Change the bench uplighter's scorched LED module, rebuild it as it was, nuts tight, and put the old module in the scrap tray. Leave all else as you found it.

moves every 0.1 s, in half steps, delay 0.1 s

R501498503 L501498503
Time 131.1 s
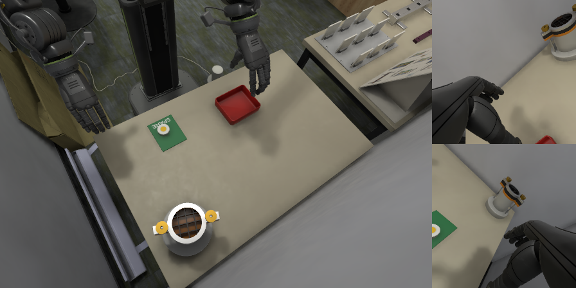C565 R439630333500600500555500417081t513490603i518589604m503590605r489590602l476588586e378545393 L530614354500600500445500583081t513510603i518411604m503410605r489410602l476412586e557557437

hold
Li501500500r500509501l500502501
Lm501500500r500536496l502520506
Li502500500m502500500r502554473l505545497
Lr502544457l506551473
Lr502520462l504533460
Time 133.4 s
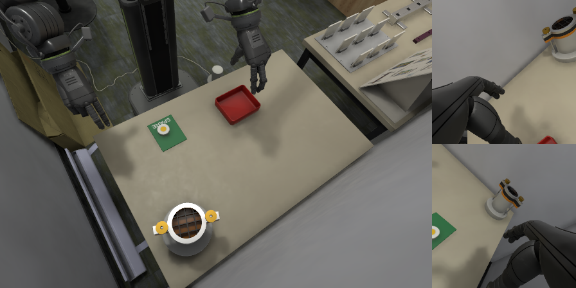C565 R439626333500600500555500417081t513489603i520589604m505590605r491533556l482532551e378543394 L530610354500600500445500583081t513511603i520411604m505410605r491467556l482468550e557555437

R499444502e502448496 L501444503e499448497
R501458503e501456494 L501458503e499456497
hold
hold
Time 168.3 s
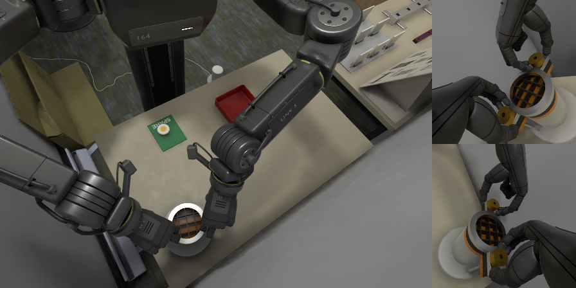C565 R484634264497600501588503453029t513519604i520561606m506560605r491536548l481535544e399572304 L511634272501600501528498596030t513482604i520439605m505439605r492466551l482466547e563572350

R503496504497632496500t500499501r500499506l501498504 L505496498496632503500r500500502
R504494500495638496500r500499504l500500502e571486481 L503498499498636504500t500500501l501501502
R503494499495622497500t500499500l500500502 L501498503497622505500e429548462
R502494501494582499500 L497498505497582505500r500500501
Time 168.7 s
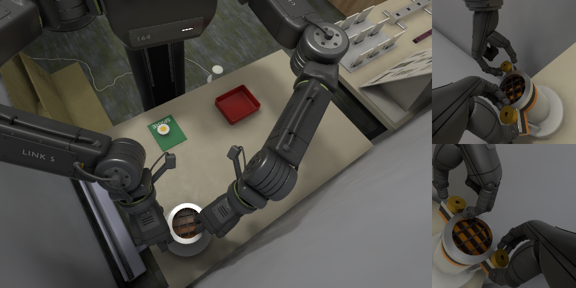C565 R484634265500600502534502406031t513518605i520561606m506561605r491534554l482533548e403569303 L512634271502600501586498552031t512482604i520439605m505439605r492466554l482468549e563584349

R499496502r500500501l501500501 L497496505497542505500l500499501
Rl501500501 Lr500501501
hold
hold
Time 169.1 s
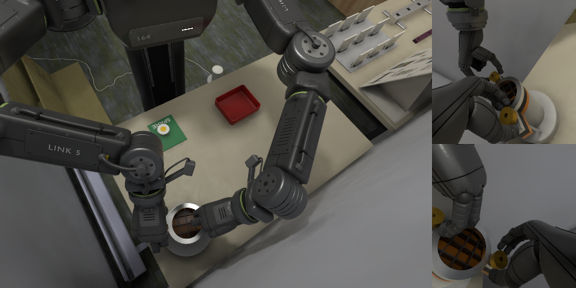C565 R484634264500600500509500400031t513518604i520561606m506561605r491534555l482533550e410567301 L511634271499600500596501527031t512482605i520439605m505439605r492466555l482467550e556587346

hold
Rt500502500i500497500m500499500 Lt500497500i500502500m500502500
Rt500505500i500494500m500496500 Lt500494500i500505500m500505500
Lt500494500m500505500
R501498503500498500500t500504500i499496499m500496500 L500498504500496500500t500498500i500505500m500505500
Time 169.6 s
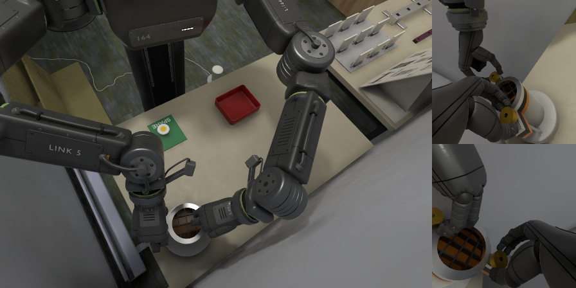C565 R484634264500600500508500400026t513520604i520557606m506559605r491534555l482533550e410567301 L512634271499600500596501527025t512479605i520442605m505442605r492467555l482467550e556587346

R501498503500490500500t499500500m500501501 L500498504500488500500t500496499i500501500m500501500
R499498502500476500500t500506499i499496499m500499500r500500499 L501500503500476500500t501490497i499502499m500503498r500499498l500500499
R499498502502440501500t501511497i499494499m499496499r500500497l500500498e460502510 L501500503499440497500t502484495i499504498m500505497r500500497l500500498
R499498502502402501500t501513497i499494499m499495498e467504509 L498498504499404497500t502484495i499506498m500506497e553450529
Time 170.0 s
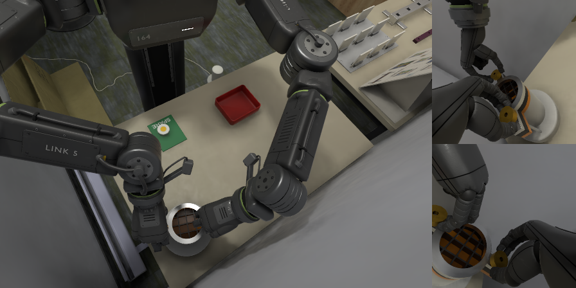C565 R485634264500600500517500401023t513521604i520555605m506557605r491534555l482533550e409567302 L512634271499600500593500536021t512477604i520444605m505444605r492466554l482467549e558586347

R499498502500380500500t501513496i499493498m500496498l501500498 L496498505500380500500t502484495i499508498m500507498r500500498l501500498
R497498501501374498500t500515496i499492498m500496498r500500498l501501498 L496498505498376504500t502484495i499509498r500500498l501500498
R496498498500374496500t500515495m500495498r500500498 L496498505498376504500r500500498
R497496496500376496500t499514496i499491497m500494498r500500498l500500498 L496498503498376504500t503483495r500500498l500500498e466438488
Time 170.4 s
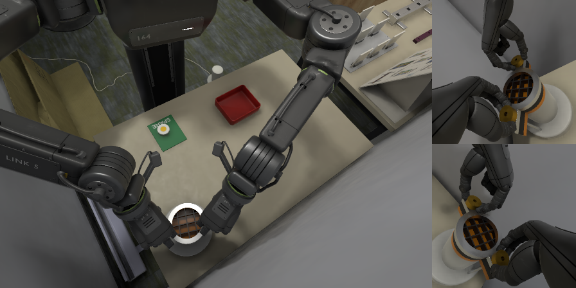C565 R485634265497600502573503432019t514524604i520555605m505556604r491534552l483533547e401568304 L512634271501600500553499585019t511476604i520444605m505445605r492466551l483467547e565576351

R500496496498374495500r500500498l500500498 L497498501499374502500m499508497r500500498l500500498
R502496496498368495500r500500498 L497498501497366501500
R501496498501362494500 L498498499498360499500t505484495r500499498l500500498
R503496499503356495500t497514495r500501498l500501498e595552472 L499498497496356498500e394502457
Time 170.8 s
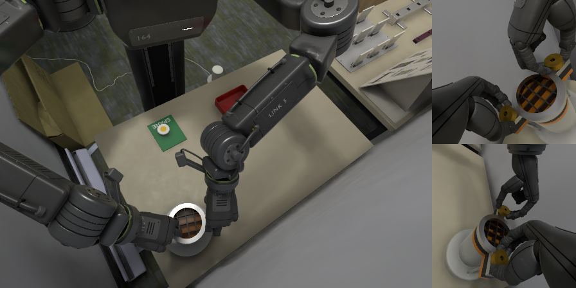C565 R484634264497600500600503497019t515524604i520555605m505555604r492534550l482533545e400576303 L511634271499600501484499599019t511475604i520444605m505444605r492467549l482467545e558567349

R504496500503376495500 L499496497499376497500
R505496503503418495500 L500496500499418497500t503482494m500505498r499499499l500499499e432518475
hold
R505496504501484498500
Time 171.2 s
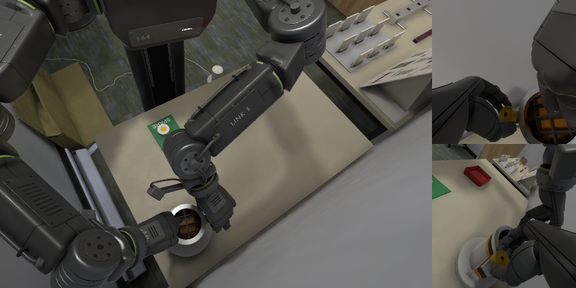C565 R484634264500600500583500556019t514524604i520554605m505556604r492535548l482534543e413582299 L511634271500600500429500571019t511476604i520445605m505445604r492465548l482466543e544567343

Rt498514496i499492498r500501499l500501500
hold
hold
R503498504t498512497i499494499m500496499 Lt505486496i499506498r500499499l500499500
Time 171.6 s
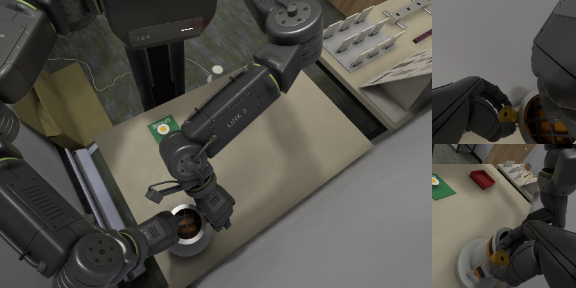C565 R484634264500600500581500559019t514523604i520554605m505555604r492535547l482535543e415583299 L511634271500600499427501568019t511476604i520445605m505445605r491465547l482466543e543568342

R503498504500502500500t499505499i500498500m500498500 Lt502495499i500502499m500502499e503514499
R503498504500506500500t500499500i500501500m500501500 L501498503500506500500t500501500i500499500m500499500r500501500l500501500
R504498502500518500500i500501500m500501500 L501498503500516500500t500501500i500499500r500501501l500501500e519516502
R502498501499554502500t500499499i500502499m500502499 L501500503502554501500t500501499i500498500m500498500
